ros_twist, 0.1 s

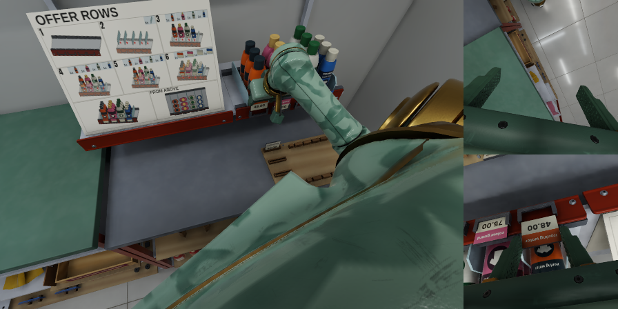R 394 -430 1027, 47 -23 -85, 44 90 1, 55. L 325 379 1350, 1 1 -100, -43 90 0, 110. Base. Head -41 56. Camera 91 -46 1456, 42 -36 -83, -66 -75 0

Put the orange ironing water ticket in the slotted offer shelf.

right_twist: {linear: {x: 0.000, y: 0.000, z: -0.021}, angular: {x: 0.00, y: 0.00, z: 0.00}}
right_gripper: {position: 0.045}
left_twist: {linear: {x: 0.000, y: 0.000, z: 0.000}, angular: {x: 0.00, y: 0.00, z: 0.00}}
left_gripper: {position: 0.110}
cmd_vel: {linear: {x: 0.000, y: 0.000}, angular: {z: 0.00}}
head: {pan: 0.00, tilt: 0.00}
